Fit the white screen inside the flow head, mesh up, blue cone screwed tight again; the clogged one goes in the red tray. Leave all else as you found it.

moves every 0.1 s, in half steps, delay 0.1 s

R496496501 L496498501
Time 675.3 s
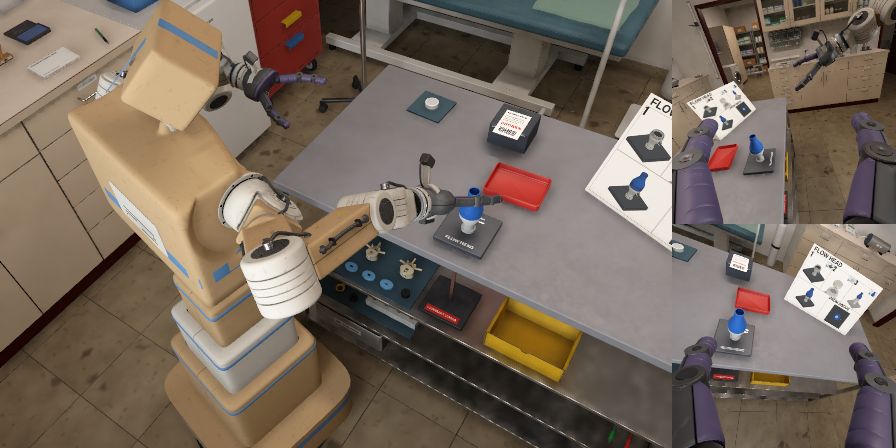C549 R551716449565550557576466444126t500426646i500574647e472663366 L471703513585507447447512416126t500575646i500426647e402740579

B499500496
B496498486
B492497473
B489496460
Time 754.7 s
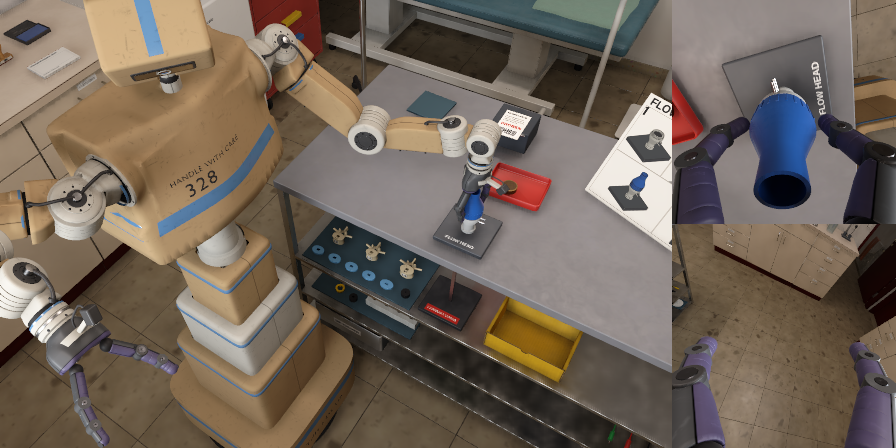C549 R417699340570550449461466414126t500426646i500574647e315661392 L572786502500600500435500424067t500542646i500458647e507735524

L500498502502394500500
L499498502502394500500
L499496502500392500500
L499498502500394500500
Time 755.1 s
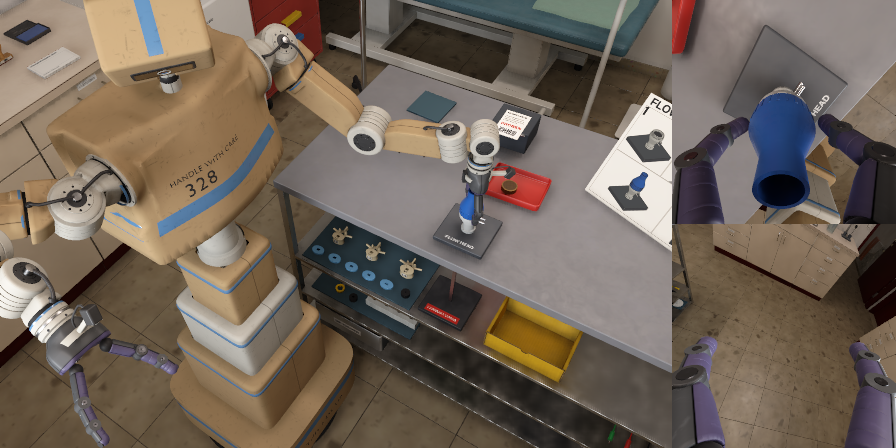C549 R417699340570550449461466414126t500426646i500574647e315661392 L572786502500600500512500401067t500542646i500458647e508734523

L499498502502392500500
L498496500502390500500
L498496500500400500500
L499498502500438500500e504490493
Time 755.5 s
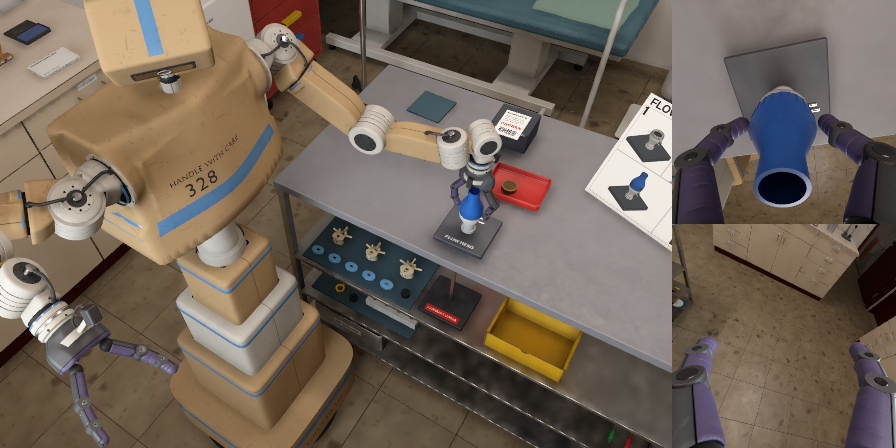C549 R417699340570550449461466414126t500426646i500574647e315661392 L572786502500600500581500442067t500542646i500458647e509732521

hold
L499498502500498500500
L499496502500500500500
hold
Lt500495500i500505500
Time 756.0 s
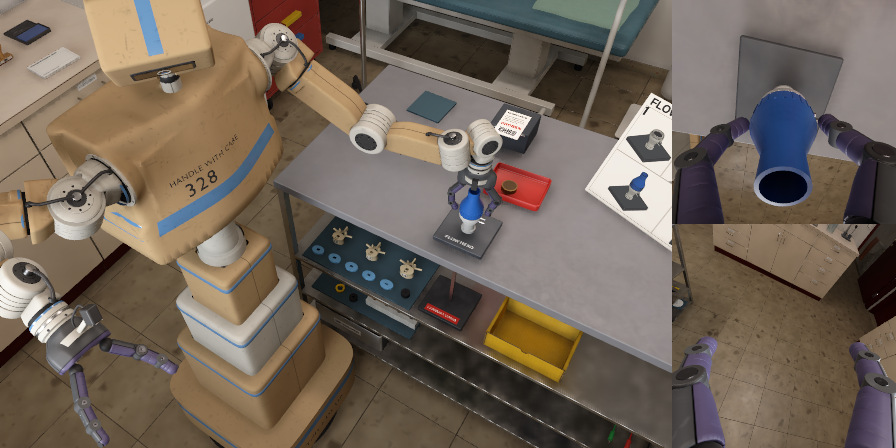C549 R417699340570550449461466414126t500426646i500574647e315661392 L572786502500600500594500466067t500542646i500458647e509731520

hold
Lt500495500i500505500
Lt500495500i500505500
Lt500499500i500505500
Lt500496500i500507499
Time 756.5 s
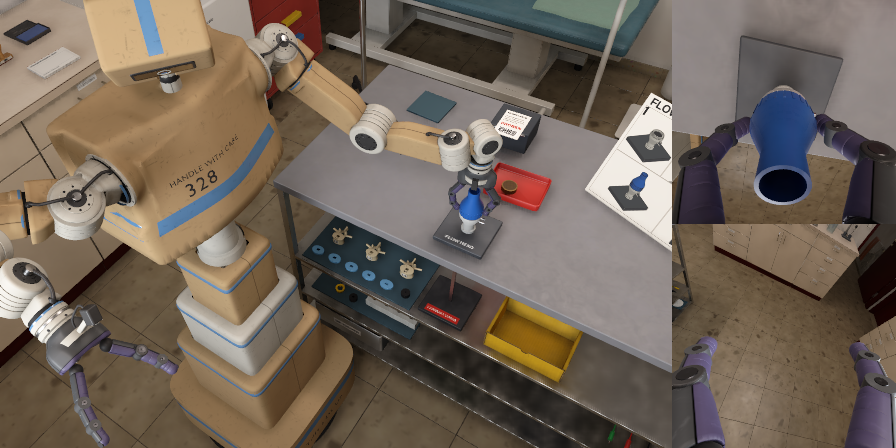C549 R417699340570550449461466414126t500426646i500574647e315661392 L572786502500600500594500466056t500536646i500464647e509731520

Lt500487498i500520496
Lt500478495i500531491
L499498502500508500500t500476493i500534489
L499498502500546500500t500475493i500536488
L499498502500588500500
L499498502500608500500
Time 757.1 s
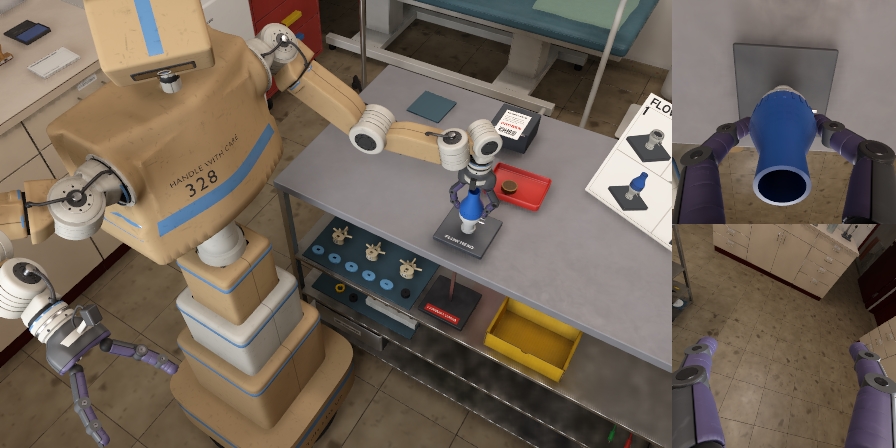C549 R417699340570550449461466414126t500426646i500574647e315661392 L572786502500600500583500445053t500534646i500465646e509731520

L499498502500610500500
L500498502498608500500
L500498502498612500500
L500498502498610499500
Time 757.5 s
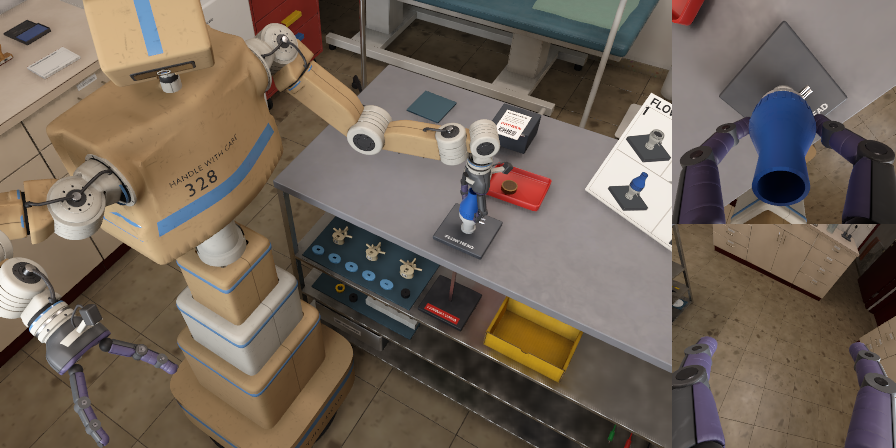C549 R417699340570550449461466414126t500426646i500574647e315661392 L571786502499600500515500401053t500534646i500465646e508734522

L502498501500612498500
L502498501500610500500
L502498500498608500500
L502498500498610500500
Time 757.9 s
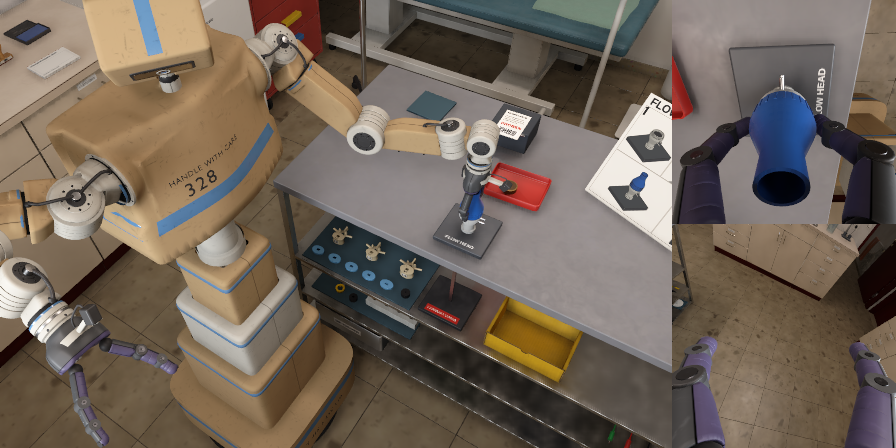C549 R417699340570550449461466414126t500426646i500574647e315661392 L571786503499600501437500422053t500534646i500465646e507734523

L502498500498612499500
L501498498498610500500
L501498498500610500500e517480504
L501498498498612500500
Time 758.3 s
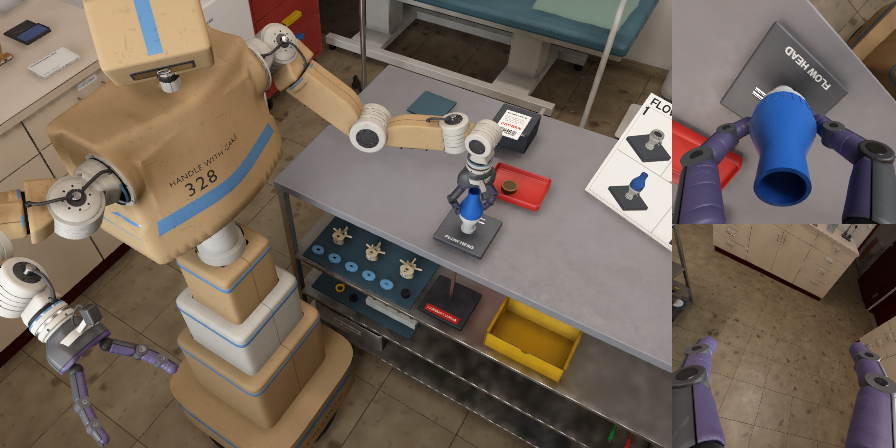C549 R417699340570550449461466414126t500426646i500574647e315661392 L571786503500600501400500496053t500534646i500465646e508733524

L500498498498608500500
L499498496498610500500
L499498496498608500500
L497498497498610500500
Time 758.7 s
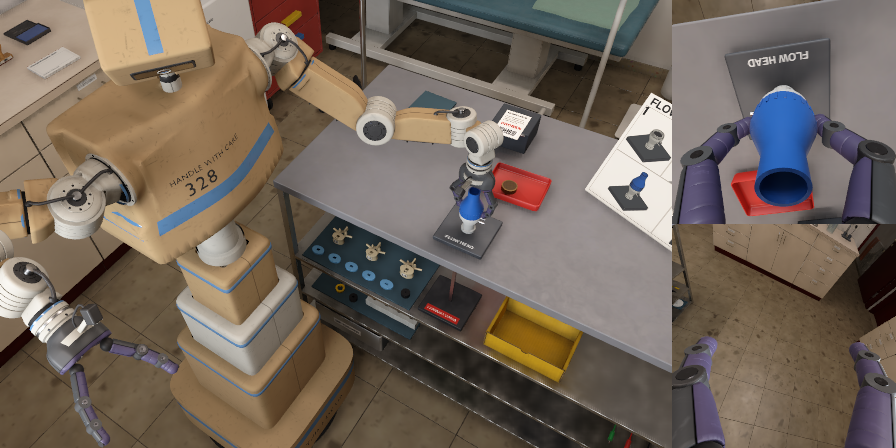C549 R417699340570550449461466414126t500426646i500574647e315661392 L572786503500600501430500571053t500535646i500465646e512729526

L497498497498610500500
L497498497500610502500
L497498497500612502500
L496498499498610500500
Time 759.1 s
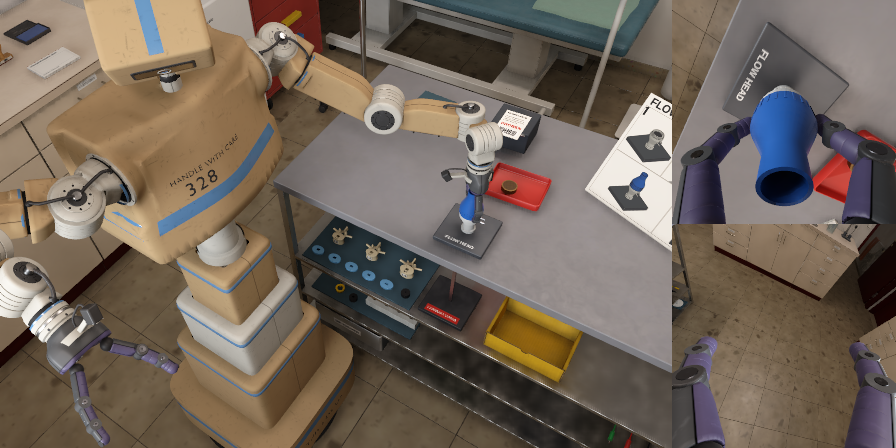C549 R417699340570550449461466414126t500426646i500574647e315661392 L572787503501600501506499600053t500535646i500466646e517723528

L496498499498610500500
L496498499500610502500
L496498501500608502500
L496498501500602500500
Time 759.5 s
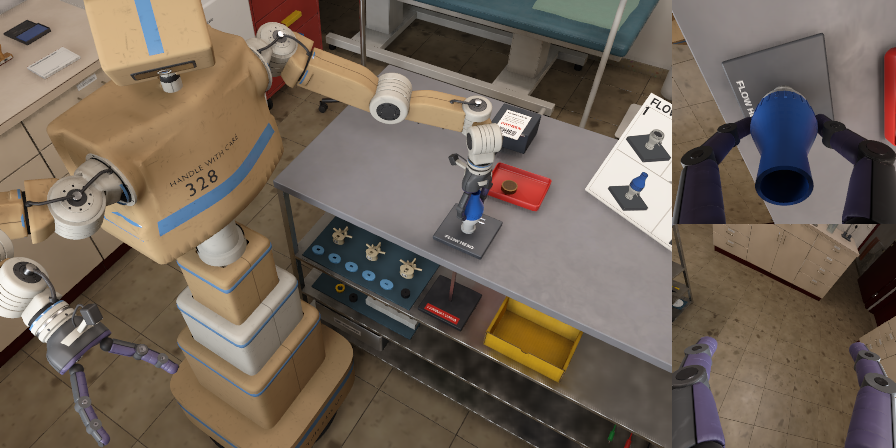C549 R417699340570550449461466414126t500426646i500574647e315661392 L572787502500600500579500561053t500535646i500466646e520716530

L496498501500594500500
L497498503498584500500
L499498502498570500500
L499498502500552500500
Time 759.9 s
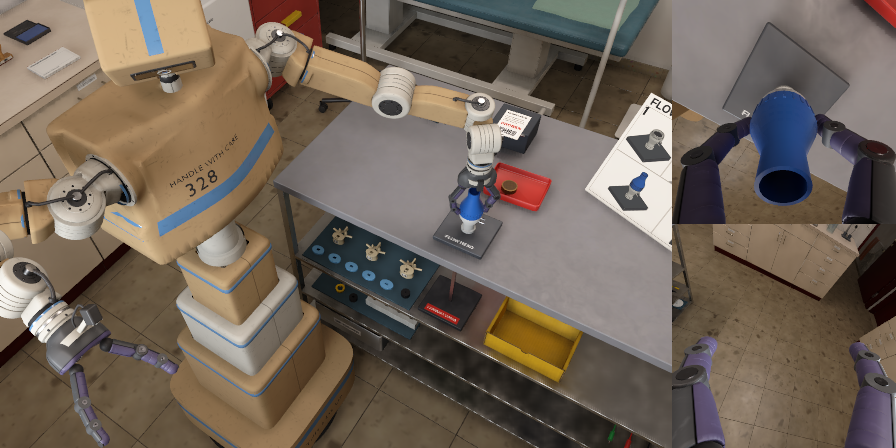C549 R417699340570550449461466414126t500426646i500574647e315661392 L572787502500600500600500499053t500535646i500465646e522713530

L499498502500542500500
L499498502500534500500
L499498504500526500500
hold
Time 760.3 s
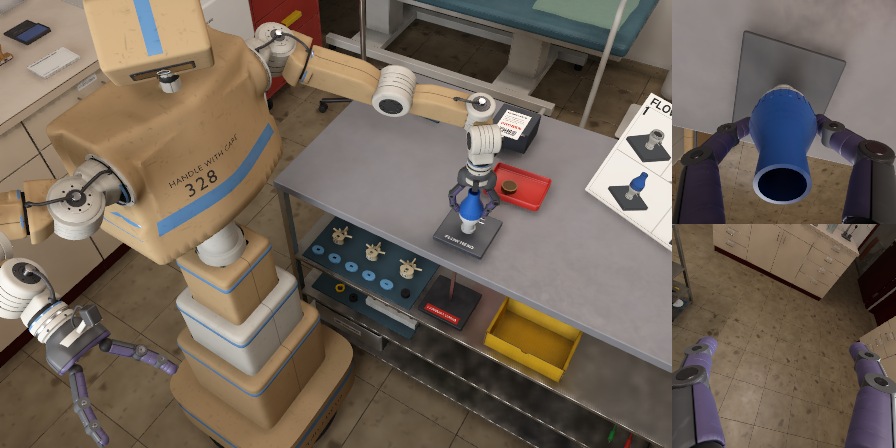C549 R417699340570550449461466414126t500426646i500574647e315661392 L571787502500600500596500470052t500534646i500465646e523711529

hold
hold
Le495516503
L499498506500506498500e490528502
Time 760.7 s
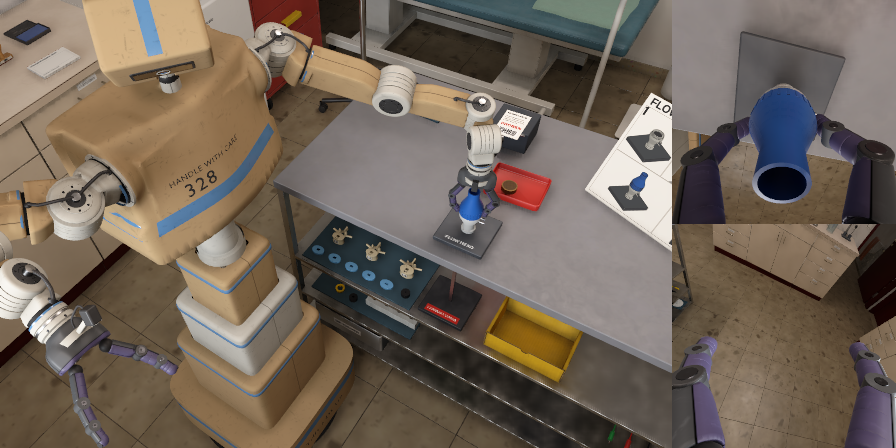C549 R417699340570550449461466414126t500426646i500574647e315661392 L571787502500600499595500468052t500534646i500465646e523711529

Le486534501
L501498506502504500500e483536496
Le480538493
Le479538491
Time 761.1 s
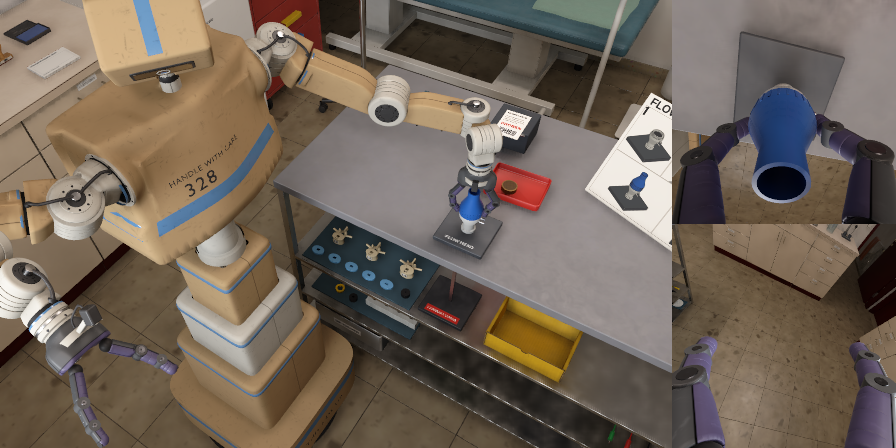C549 R417699340570550449461466414126t500426646i500574647e315661392 L571787502500600500595500468052t500533646i500465646e520718529

L500498508e477538491
Lt500486497i500523495e481530490
L500496508500502500500t500498500i500504500
Lt500502500i500498500
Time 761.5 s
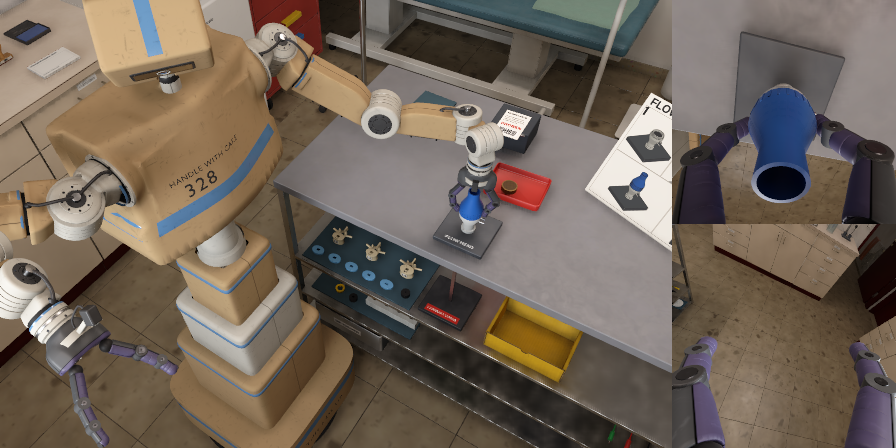C549 R417699340570550449461466414126t500426646i500574647e315661392 L571787502500600500595500468053t500534646i500465647e515725527

Lt500504500i500497500
L499488504499502496500t500508500i500494500
L497468503498494492500t500521499i500480499
L496446501495484487500t500521500i500479500
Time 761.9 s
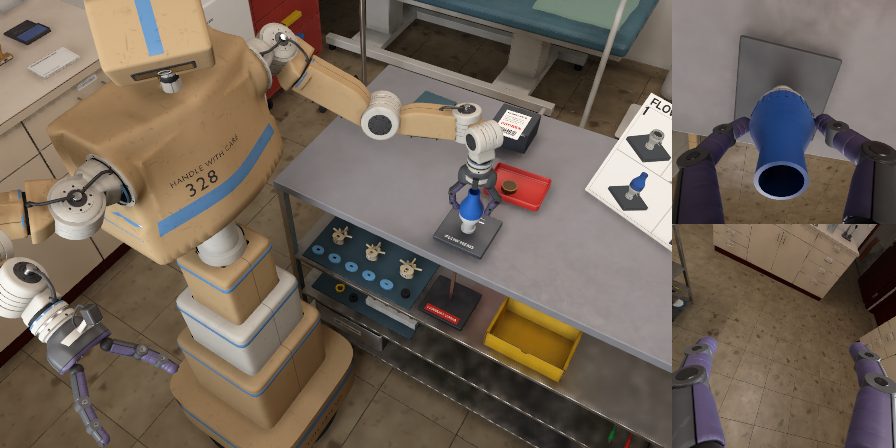C549 R417699340570550449461466414126t500426646i500574647e315661392 L572785502501600499595498468065t500541646i500459647e515726527

L496424501491474482500t500514500i500486500e463528449
L491412506490466478500e443544446
L482414511487462474500e434556467
L476420510483462473500e441556496
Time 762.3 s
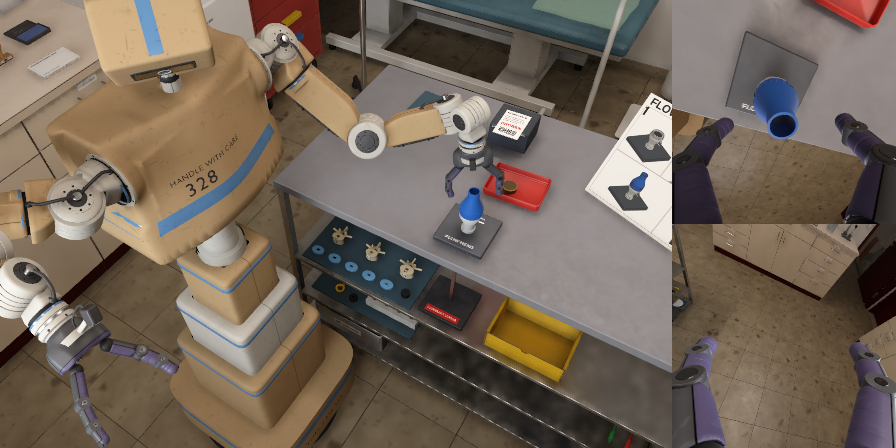C549 R417699340570550449461466414126t500426646i500574647e315661392 L571769503517598494598482488100t500559646i500442647e506733517

L462426511476454471500e439556511
L444436516465444467500e424556510
L439450519464446470500
L449468519470460479500
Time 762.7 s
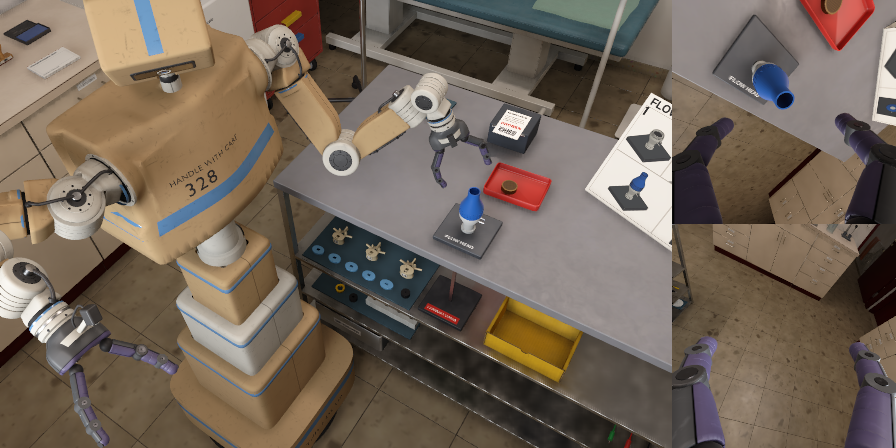C549 R417699340570550449461466414126t500426646i500574647e315661392 L562753505544589486588462529101t500559646i500442647e491746517

L468484512481476488500
hold
hold
hold
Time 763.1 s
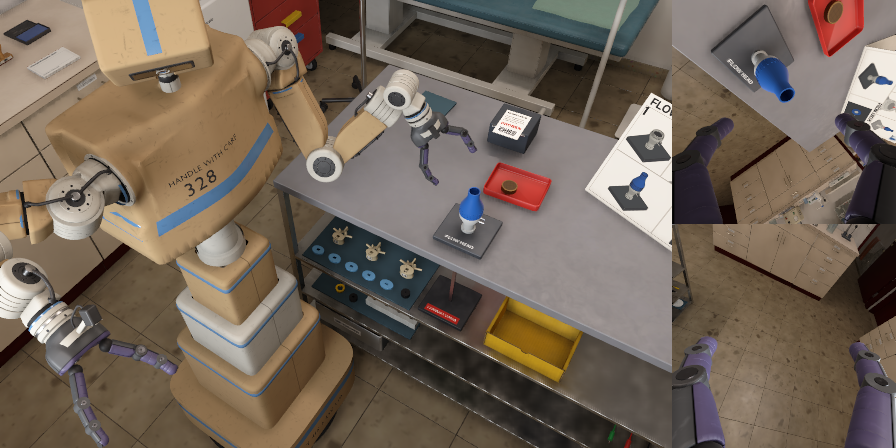C549 R417699340570550449461466414126t500426646i500574647e315661392 L557750507553583483579459546101t500559646i500442647e481751517

hold
hold
hold
L499498504
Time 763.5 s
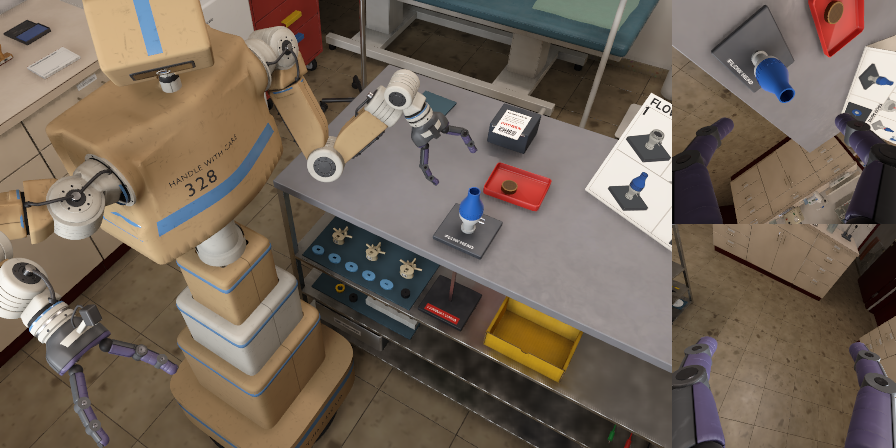C549 R417699340570550449461466414126t500426646i500574647e315661392 L557750507553583483579459546101t500559646i500442647e481751517

hold
L499498504
hold
hold
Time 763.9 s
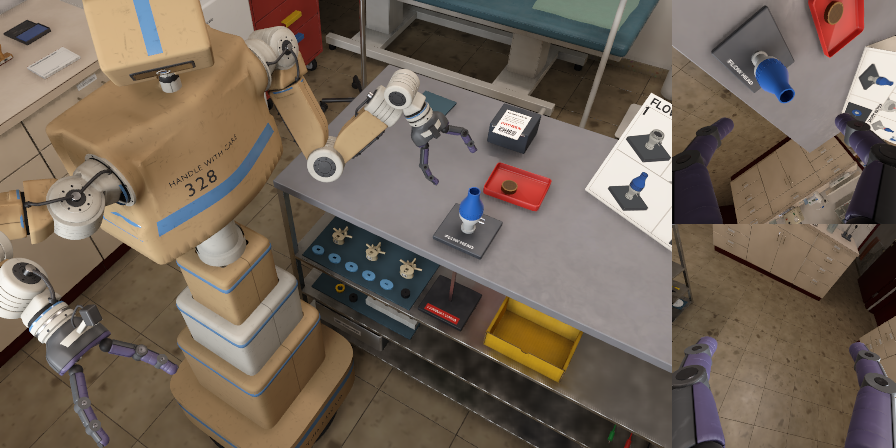C549 R417699340570550449461466414126t500426646i500574647e315661392 L557750507553583483579459546101t500559646i500442647e481751517

hold
hold
hold
hold
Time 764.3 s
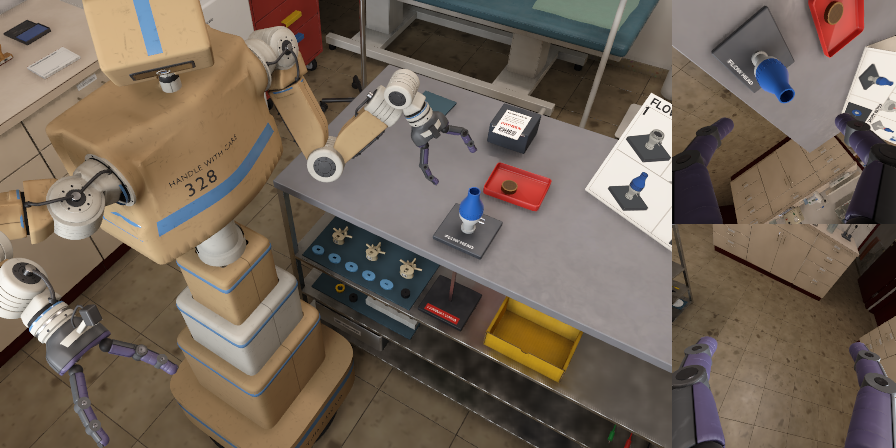C549 R417699340570550449461466414126t500426646i500574647e315661392 L557750507553583483579459546101t500559646i500442647e481751517

done
